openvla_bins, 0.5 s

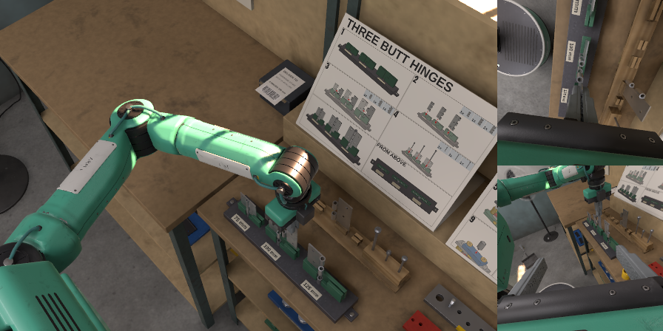R 164 360 848, -38 -47 80, 91 -35 23, 110. L 92 127 1198, 5 56 83, 74 -58 34, 1. Base. Camera 1227, -5 -56 -83

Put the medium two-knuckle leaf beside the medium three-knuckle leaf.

128 128 128 128 128 128 255 127 131 134 128 128 128 0 128 128 128
